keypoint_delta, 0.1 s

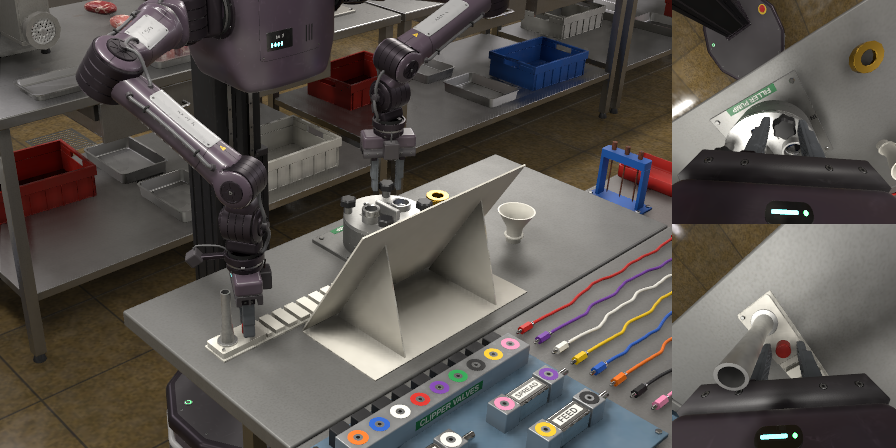R -146 978 1391, 1 100 0, -21 0 98, 35. L 121 905 1813, 0 100 0, 99 0 13, 39. Base. Camera 1013, 1 49 87, 100 -1 0

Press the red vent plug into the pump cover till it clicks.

R500500500 L500500500462501491539501509 B500500500
